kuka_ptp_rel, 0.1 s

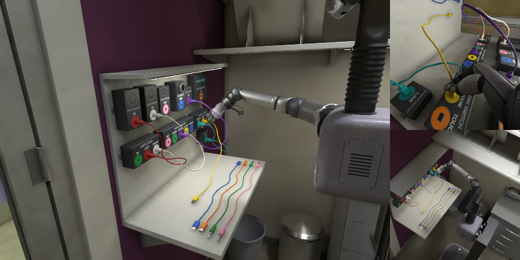R joints 81 69 111 65 -61 -62 -113, 606 -397 214, 69 -14 -71, 12 99 -9, 0, tips 17 31 106, 15 36 103, 5 38 52, -9 36 46. Torso joints 801. Base. Camera 163 662 534, 42 -86 -30, -90 -43 -4

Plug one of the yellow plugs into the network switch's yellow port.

PTP_REL {A1 0.81, A2 -0.92, A3 -0.07, A4 -1.16, A5 -0.41, A6 -0.62, A7 0.14}
